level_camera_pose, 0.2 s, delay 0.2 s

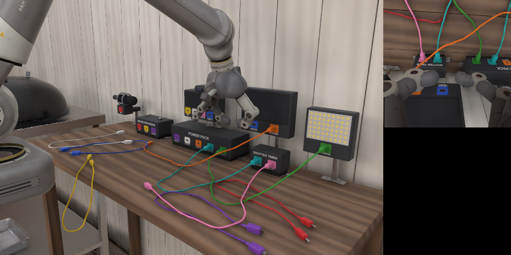R 121 224 893, 23 93 29, -73 -3 68, 24, tips 0 -25 158, 30 124 158, 0 22 160, -30 125 157. Base. Camera 392, 0 25 97, 100 0 0
R530556473523593529427497568024t500500500i500500500m500500500r500500500 B500500500

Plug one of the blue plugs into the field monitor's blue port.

R507560484525593527433496574025i500501499m500501500
